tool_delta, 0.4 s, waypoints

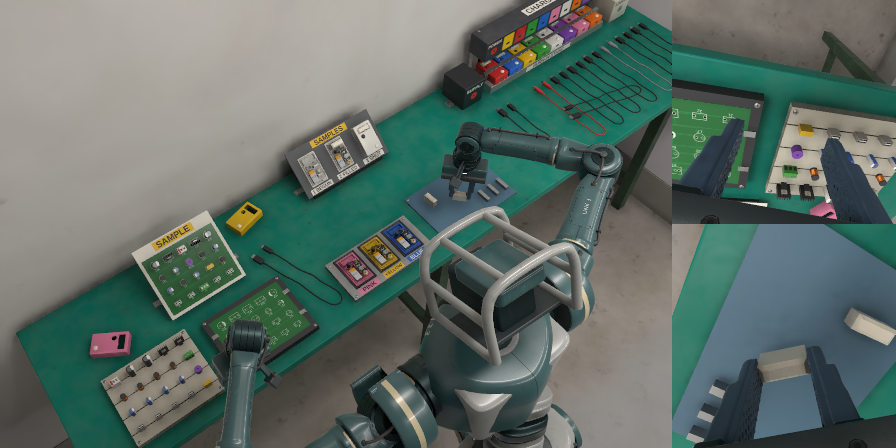R 282 1414 1121, 0 100 -1, -98 0 20, 35. L -255 1341 592, -24 97 9, -79 -14 -60, 60. Base. Camera 1474, -3 81 59, 100 3 0

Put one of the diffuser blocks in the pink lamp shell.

R560565459500500475497 L500500500 B500500500
